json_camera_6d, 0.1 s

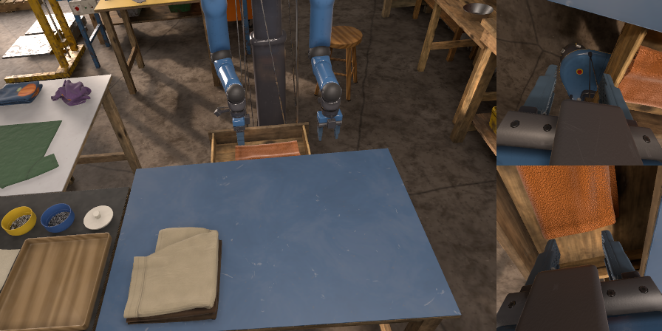R -32 -123 1623, 8 75 66, 3 66 -75, 60. L 343 -127 1580, 9 70 71, -99 12 1, 60. Base. Camera 1911, -8 -70 -71
{"right": {"position": [-0.032, -0.123, 1.623], "rotation": [0.996, -0.082, -0.033, 0.029, 0.660, -0.751], "gripper": 0.060}, "left": {"position": [0.343, -0.127, 1.580], "rotation": [0.078, 0.702, -0.708, -0.993, 0.119, 0.009], "gripper": 0.060}, "base": [0.000, 0.000, 0.000]}

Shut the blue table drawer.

{"right": {"position": [-0.032, -0.123, 1.623], "rotation": [0.996, -0.082, -0.033, 0.029, 0.660, -0.751], "gripper": 0.060}, "left": {"position": [0.343, -0.127, 1.580], "rotation": [0.078, 0.702, -0.708, -0.993, 0.119, 0.009], "gripper": 0.060}, "base": [0.000, 0.000, 0.000]}
